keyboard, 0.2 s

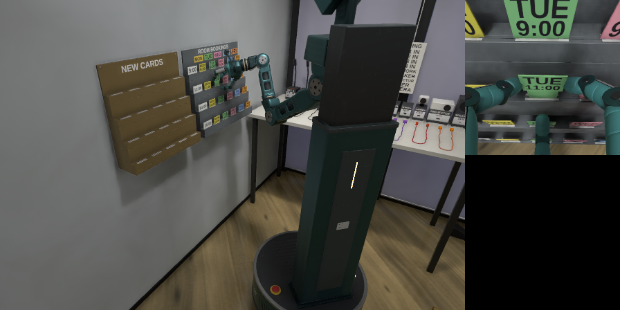R -69 329 1451, -69 57 45, 71 41 57, 55, tips 0 -36 152, 32 18 152, -29 17 152. Base. Camera 1367, 0 46 89, 100 1 0

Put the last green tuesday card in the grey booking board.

> a1 f12 s1 x15
